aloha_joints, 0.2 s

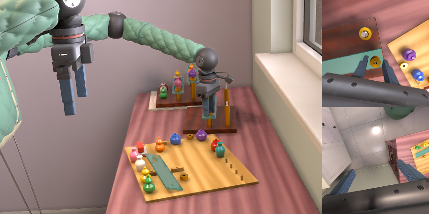R joints 145 87 -121 123 -75 108 -143, 524 -526 1179, 0 0 -100, 0 100 0, 110. L joints 87 50 -99 94 87 -78 -166, 829 316 845, 0 0 -100, -51 -86 0, 37. Torso joints 638. Base. Camera 755 -1461 1463, -6 95 -31, 100 4 -7
[1.512, 0.872, -1.727, 1.637, 1.516, -1.365, -2.905, 0.34, 2.532, 1.523, -2.114, 2.144, -1.305, 1.891, -2.490, 1.00, 0.638, 0.000, 0.000, 0.000]

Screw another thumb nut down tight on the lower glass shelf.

[1.500, 0.874, -1.711, 1.638, 1.508, -1.373, -2.608, 0.34, 2.532, 1.523, -2.114, 2.144, -1.304, 1.891, -2.489, 1.00, 0.638, 0.000, 0.000, 0.001]
